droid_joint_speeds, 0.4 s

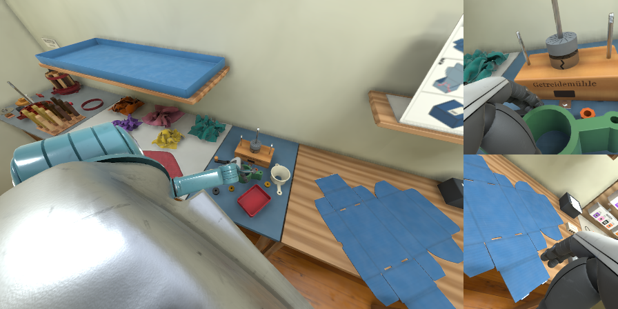R joints -13 42 9 116 36 -63 12, 385 -398 155, 0 0 -100, 100 0 0, 96, tips 15 -12 123, 21 106 124, 4 106 125. L joints -5 29 -19 101 -14 -59 103, 421 331 49, 36 -22 -90, -51 -86 0, 86, tips 15 3 124, 24 -97 125, 6 -98 125. Torso joints 447. Base. Head 47 50. Camera 82 56 699, 44 47 -77, 73 -68 0

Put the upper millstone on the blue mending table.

[0.00, 0.00, 0.00, 0.00, 0.00, 0.00, 0.00, 0.00, 0.000, 0.000, 0.000, 0.000, 0.000, 0.000, 0.000, 0.000, 0.000, 0.00, 0.16, 0.05, 0.31, 0.21, -0.22, -0.11, 0.12, 0.000, -0.008, 0.000, 0.000, 0.006, 0.000, 0.000, 0.011, 0.000, 0.001, 0.000, 0.000, 0.000, 0.00, 0.00]
